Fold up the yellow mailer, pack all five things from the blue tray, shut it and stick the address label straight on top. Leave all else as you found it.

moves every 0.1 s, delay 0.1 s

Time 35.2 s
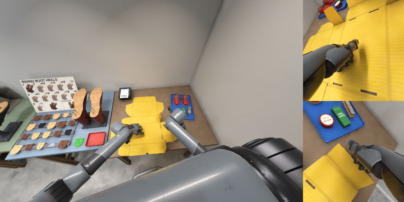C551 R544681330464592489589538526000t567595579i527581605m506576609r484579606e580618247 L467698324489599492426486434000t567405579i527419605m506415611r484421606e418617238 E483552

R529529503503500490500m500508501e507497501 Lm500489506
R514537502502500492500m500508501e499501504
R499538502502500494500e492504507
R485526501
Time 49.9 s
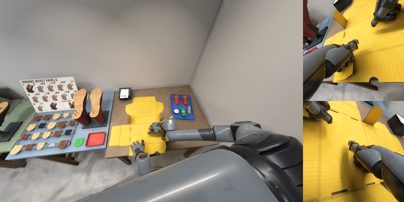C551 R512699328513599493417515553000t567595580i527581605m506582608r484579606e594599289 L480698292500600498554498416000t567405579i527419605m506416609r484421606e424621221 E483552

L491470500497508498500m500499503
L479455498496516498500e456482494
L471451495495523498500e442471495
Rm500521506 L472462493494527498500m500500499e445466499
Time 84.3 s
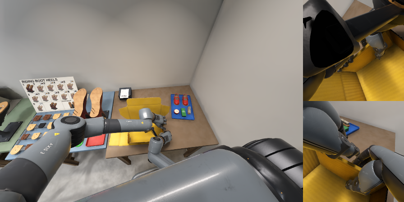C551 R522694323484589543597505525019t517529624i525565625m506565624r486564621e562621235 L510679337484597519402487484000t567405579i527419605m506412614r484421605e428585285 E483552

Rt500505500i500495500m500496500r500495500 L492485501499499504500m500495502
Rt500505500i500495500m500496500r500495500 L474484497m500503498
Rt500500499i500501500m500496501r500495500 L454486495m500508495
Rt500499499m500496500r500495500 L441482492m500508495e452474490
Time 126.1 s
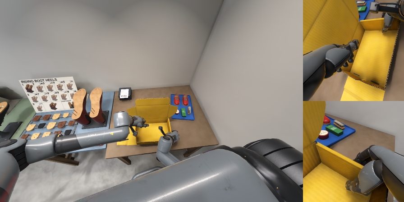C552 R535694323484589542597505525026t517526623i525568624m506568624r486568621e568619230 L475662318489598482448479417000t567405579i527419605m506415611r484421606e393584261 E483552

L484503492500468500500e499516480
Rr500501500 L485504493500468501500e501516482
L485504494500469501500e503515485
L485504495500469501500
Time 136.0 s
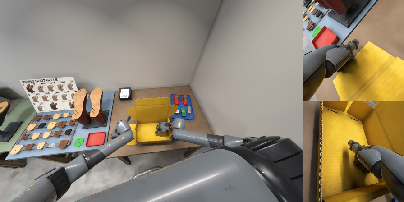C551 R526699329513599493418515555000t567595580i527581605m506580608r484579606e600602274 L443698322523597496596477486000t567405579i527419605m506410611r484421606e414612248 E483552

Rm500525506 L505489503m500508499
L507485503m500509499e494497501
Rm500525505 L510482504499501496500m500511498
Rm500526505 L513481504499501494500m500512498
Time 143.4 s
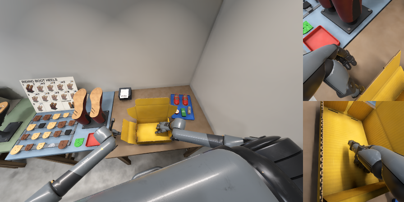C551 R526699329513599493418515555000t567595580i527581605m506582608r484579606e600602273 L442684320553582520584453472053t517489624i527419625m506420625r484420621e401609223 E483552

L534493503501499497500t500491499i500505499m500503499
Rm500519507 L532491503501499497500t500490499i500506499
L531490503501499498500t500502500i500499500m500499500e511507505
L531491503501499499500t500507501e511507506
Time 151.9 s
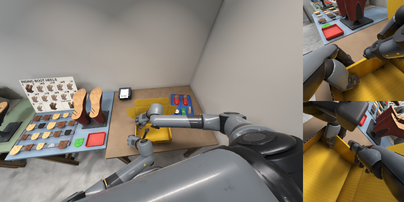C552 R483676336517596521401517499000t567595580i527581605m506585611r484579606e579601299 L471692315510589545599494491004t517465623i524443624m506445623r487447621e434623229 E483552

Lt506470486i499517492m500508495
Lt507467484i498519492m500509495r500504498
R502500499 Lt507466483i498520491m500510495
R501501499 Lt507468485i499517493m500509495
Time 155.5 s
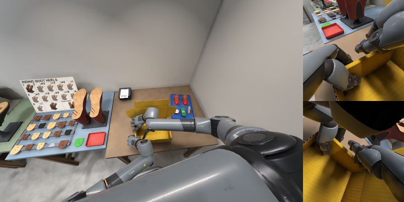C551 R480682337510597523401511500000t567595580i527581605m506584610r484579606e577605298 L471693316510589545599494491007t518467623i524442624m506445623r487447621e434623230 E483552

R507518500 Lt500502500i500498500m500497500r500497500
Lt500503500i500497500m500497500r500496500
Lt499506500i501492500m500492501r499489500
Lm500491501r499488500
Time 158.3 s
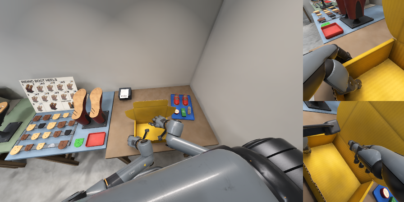C552 R513669324500600500451500587000t567595580i527581605m506585611r484579606e598608251 L471694315510589544599494491026t517474623i525433624m506432625r486432621e435623229 E483552

Lr500498501
R500500500
hold
R500500499
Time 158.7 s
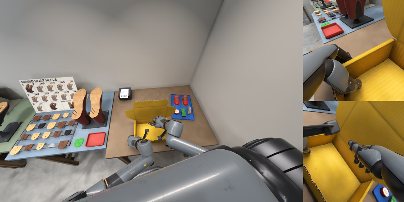C552 R513669324500600500451500587000t567595580i527581605m506585611r484579606e598608251 L471694315510589544599494491026t517474623i525433624m506432625r486432621e435623229 E483552

R499499498 Lr500497501
R499499498
hold
hold
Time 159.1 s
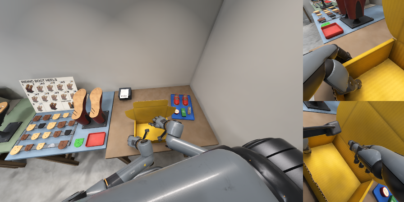C552 R513669323500600500451500587000t567595580i527581605m506585611r484579606e598607250 L471694315510589544599494491026t517474623i525433624m506432625r486432621e435623229 E483552

Lt500503500i500497500m500497500r500495501
L500499500t500508500i501491500m500492500r499490501
L499495500t500513500i501486500m500487500r499484500
L499490499t500515500i501485500m500485500r498478499
L500481497r499489499
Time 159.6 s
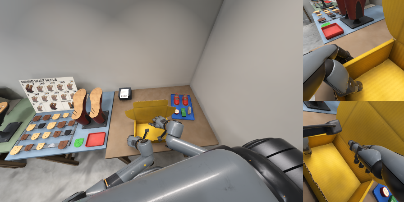C552 R513669323500600500451500587000t567595580i527581605m506585611r484579606e598607250 L471692315510589544599493491046t517484623i526421625m506422625r484419621e434623228 E483552

L501473496r500497500e491500495
L502465494r500503500e489499494
R499501500500501500500 L499461492500502500500e488498492
R492507501504508501500 L489466492497513504500e473494491
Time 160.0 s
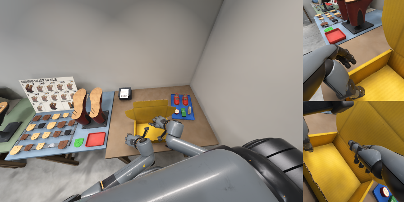C552 R513669323500600500451500587000t567595580i527581605m506585611r484579606e598608250 L471679312511589544599493490062t517492623i527414624m506414625r484413621e429622225 E483552

R485512501508515502500 L479473493494524507500e457487493
R481514500509518503500 L473476494493529509500e449480495
R479514500510518503500 L472476495494530509500e448475497
R480516501510519502500e459515478 L474476495493530509500e449470497
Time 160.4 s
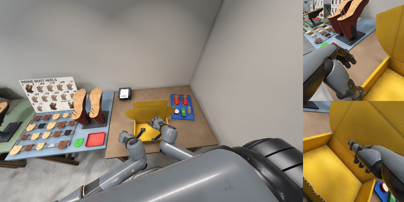C552 R508673324498600509468491594000t567595580i527581605m506585611r484579606e587614241 L464668309514593534592500462062t517492623i527414624m506414625r484413621e414617223 E483552

R482519501509517502500 L475476495493530509500e451465497
R488530504506510502500 L476477495493530509500e454460497
R495542507 L475476494493530509500e457455497
R499544511 L475476494493530509500e461451496
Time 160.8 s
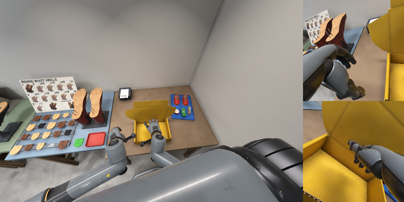C552 R500685326498598522491478597000t567595580i527581605m506585611r484579606e570620237 L451657306512598516560506420062t517492623i527414624m506414625r484413621e389597221 E483552

R500539512 L475476495493529509500e466448496
R500527511 L476476495493529508500e471444496
R500515510 L478478494493527508500
R500506509 L486486496496517505500
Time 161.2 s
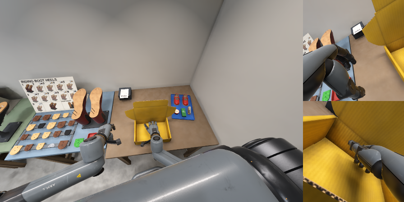C552 R500699330498598522491478597000t567595580i527581605m506585611r484579606e567622243 L442647303504600504524503403062t517492623i527414624m506414625r484413621e378579219 E483552

R500501506
R499500506
R498500507500499500500 L500500501500500500500
R496500511500498500500
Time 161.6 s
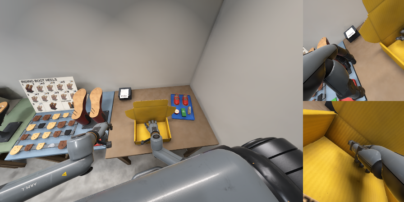C552 R499700334498597522491478597000t567595580i527581605m506585611r484579606e565623247 L438644302500600500509500400062t517492623i527414624m506414625r484413621e375571219 E483552

R494500516500496500500 L499500500
R492500521500495500500
R491499525500495500500m500500499
R490500527500495500500
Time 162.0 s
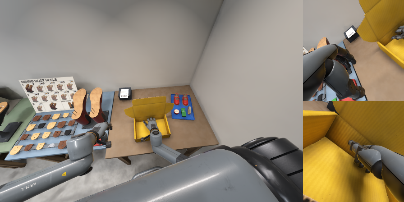C552 R497700341497597522485478596000t567595580i527581605m506585611r484579606e563623254 L438644302500600500509500400062t517492623i527414624m506414625r484413621e375571219 E483552

R490500528500494500500
R491499527500494500500
R491499525500494501500m500500501
R492500521500495501500
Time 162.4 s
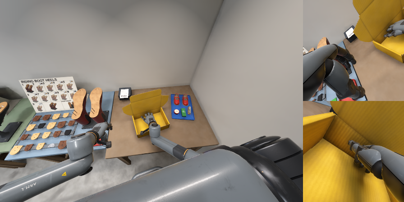C552 R493700352495597522478478595000t567595580i527581605m506585610r484579606e560623262 L438644302500600500509500400062t517492623i527414624m506414625r484413621e375571218 E483552

R494500518500496500500
R495499513
R497499507500499500500
R500498499500499500500
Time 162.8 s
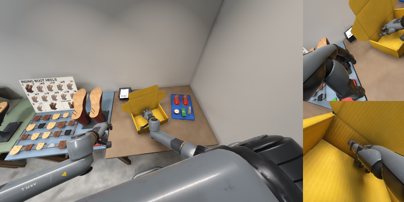C552 R489700360493597521472478593000t567595580i527581605m506585611r484579606e557622269 L438644302500600500509500400062t517492623i527414624m506414625r484413621e375571218 E483552

R502493493e510500496
R504480490e518500492
R504465489e523499488
R504449485e527497486
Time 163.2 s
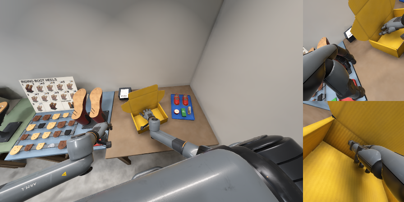C552 R490696358493597521471478593000t567595580i527581605m506585611r484579606e561622267 L438644302500600500509500400062t517492623i527414624m506414625r484413621e375571218 E483552

R506440482e528496486
R510443482497504499500e523496488
R516451484494508499500e515497489
R528457486493511499500e515496487
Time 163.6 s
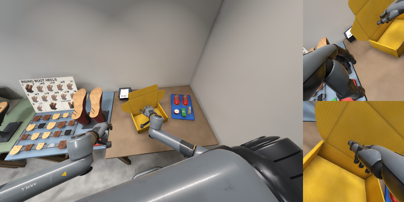C552 R494670350494598519475480595000t567595580i527581605m506585611r484579606e574620260 L438644302500600500509500400062t517492623i527414624m506414625r484413621e375571219 E483552

R538461488493512498500
R539470491493510498500
R537480494494507499500
R534484496496506499500
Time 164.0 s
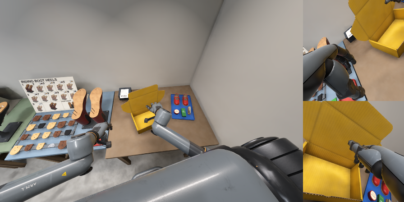C552 R509655345497599510489490599000t567595580i527581605m506585611r484579606e581618254 L438644302500600500509500400062t517492623i527414624m506414625r484413621e375571219 E483552

R535485496496506499500
R538488496496507499500
R541490496496507499500
R542491497496506499500e519489490
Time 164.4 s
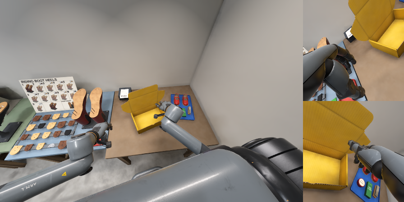C552 R523650343498600505497495600000t567595580i527581605m506585611r484579606e586616250 L438644302500600500509500400062t517492623i527414624m506414625r484413621e375571218 E483552

R540492497496505499500
R525495498497503499500
R508498500
R500500500500501499500
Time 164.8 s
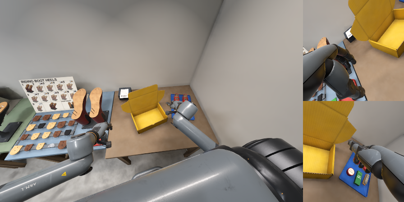C552 R539646342499600500504500600000t567595580i527581605m506585611r484579606e592611246 L438644302500600500509500400062t517492623i527414624m506414625r484413621e374571219 E483552

hold
hold
hold
hold
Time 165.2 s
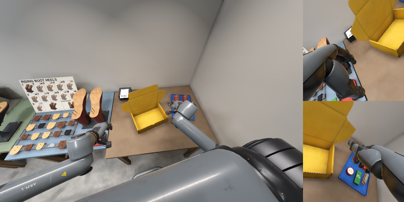C552 R539646342500600500505500600000t567595580i527581605m506585611r484579606e593611246 L438644302500600500509500400062t517492623i527414624m506414625r484413621e375571219 E483552

L501500499
R500500501 L501499498
L501499498
hold
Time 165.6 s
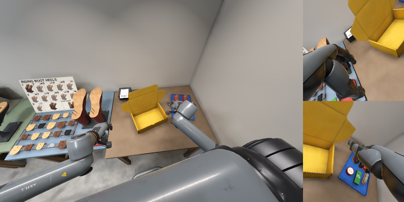C552 R539646342500600500505500600000t567595580i527581605m506585611r484579606e592612246 L438643301500600500509500400062t517492623i527414624m506414625r484413621e375571218 E483552

hold
hold
Rt503497502i500501503
Rt511477515i500506512m500503503r500502502
Rt505446533i501516518m500510508r499509509
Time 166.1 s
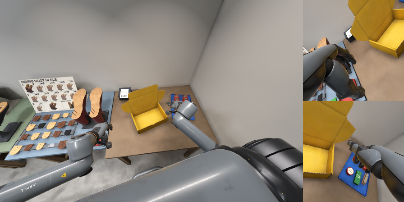C552 R539646342500600500505500600000t569593581i527582607m506585611r484579606e592612246 L438643301500600500509500400062t517492623i527414624m506414625r484413621e375571218 E483552

Rt476420541i502521514m500516511r499519513
Rt445420529i501513507m500515509r498522511
Rt450447511r499517506
Rt471469498i500502500m500506502
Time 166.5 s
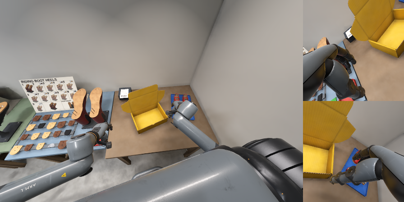C552 R539646342500600500505500600080t540508626i529605624m506603624r482602620e592611246 L438643301500600500509500400062t517492623i527414624m506414625r484413621e375571218 E483552

Rt487486496
Rt492493498
hold
hold
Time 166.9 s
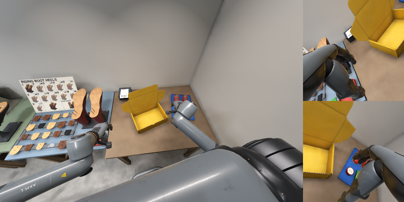C552 R539646342500600500505500600096t518488622i529606623m506607625r482607621e592611246 L438643301500600500509500400062t517492623i527414624m506414625r484413621e375571218 E483552

hold
B500500499
B500500490
B500500475
R502501500 B500500465
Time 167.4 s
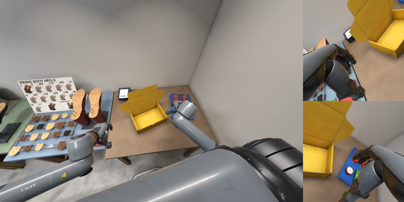C552 R539646342500600500505500600096t517487622i529606623m506607625r482607621e592612247 L438643301500600500509500400062t517492623i527414624m506414625r484413621e375571217 E483552

B500500470
B502500486
R499499500 B511500499
R497499500 L498500499 B523500503
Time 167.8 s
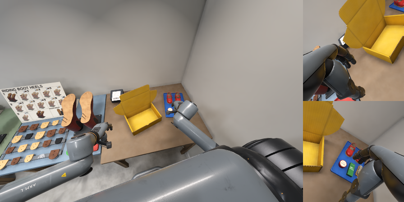C552 R539647342500600500505500600096t517487622i529606623m506607625r482607621e592611246 L438643301500600500509500400062t517492623i527414624m506414625r484413621e374571218 E483552

B531500502
B528500501
B515500500
hold
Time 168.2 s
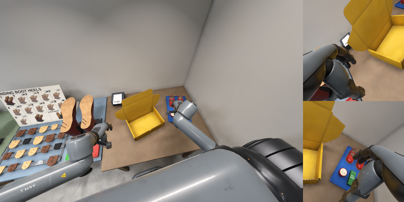C552 R539647341500600499505501600096t517487622i529606623m506607625r482607621e594611243 L439644300500600500509500400062t517492623i527414624m506414625r484413621e376570215 E483552

hold
hold
hold
hold
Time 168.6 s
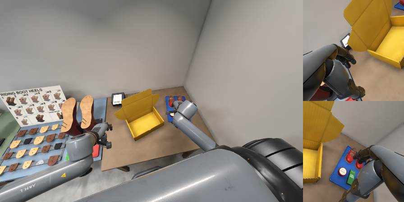C551 R539646343500600501505499600096t517487622i529606623m506607625r482607621e592612248 L438643302500600501509501400062t517492623i527414624m506414625r484413621e374571220 E483552

hold
hold
hold
hold
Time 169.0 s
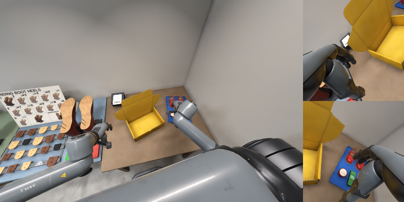C552 R539647342500600500505500600096t517487622i529606623m506607625r482607621e593611245 L438643301500600500509500400062t517492623i527414624m506414625r484413621e375570217 E483552

hold
R499505502e500504500 L499505502e500504500
R500512502e500511500 L499512502e500511500
R500519500e500518500 L500519500e500518500
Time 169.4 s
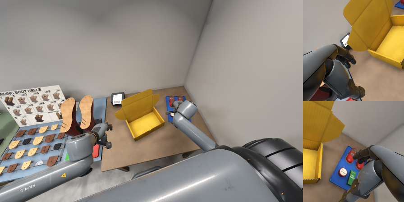C552 R539647342500600500505500600096t517487622i529606623m506607625r482607621e593611246 L438644301500600500509500400062t517492623i527414624m506414625r484413621e375570218 E483552

R500524499e500521499 L501524499e501523500
R500524499e499521499 L500524499e501524500
R500523500e500521499 L500523500e500522500
R500521500e500521500 L500521500e500521500
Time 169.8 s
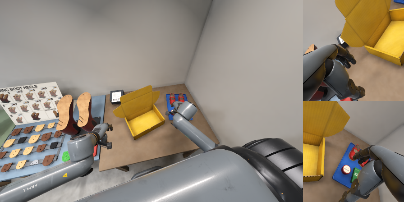C552 R539648342500600500505500600096t517487622i529606623m506607625r482607621e592612246 L438645301500600500509500400062t517492623i527414624m506414625r484413621e375571218 E483552

R500520500e500521500 L500521500e500521500
R500519500e500521500 L500520500e500520500
R500517500e500521501 L500517500e499519500
R500511500e501517502 L500511500e499513500
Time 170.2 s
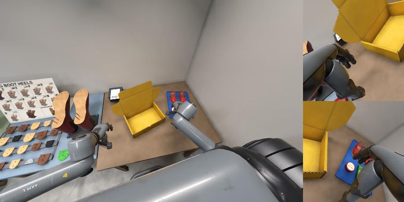C552 R539648342500600500505500600096t517487622i529606623m506607625r482607621e592612246 L438644301500600500509500400062t517492623i527414624m506414625r484413621e375571218 E483552

hold
L500500500
hold
hold
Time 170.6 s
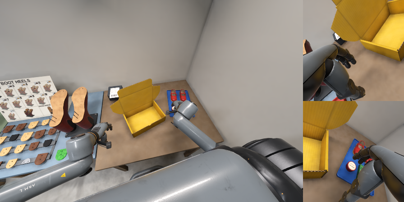C552 R539646342500600500505500600096t517487622i529606623m506607625r482607621e593611246 L438643301500600500509500400062t517492623i527414624m506414625r484413621e375570218 E483552

hold
R510502519503513502500t500504501i499491502m500495500r500496500
R521504539506526505500t500509502i499485502m500490500r501490500
R525505547507531506500t500511501i499486501m500488500r501489500
